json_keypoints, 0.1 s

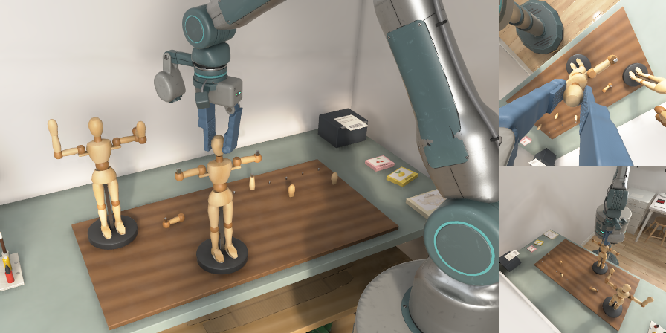R 487 310 311, 2 1 -100, 64 77 2, 29. Camera -488 466 844, 83 -20 -51, -23 -97 0
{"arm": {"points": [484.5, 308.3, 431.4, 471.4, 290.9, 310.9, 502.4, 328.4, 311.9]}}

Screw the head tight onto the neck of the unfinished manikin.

{"arm": {"points": [488.3, 303.6, 430.9, 471.0, 295.5, 310.5, 510.9, 311.2, 311.4]}}
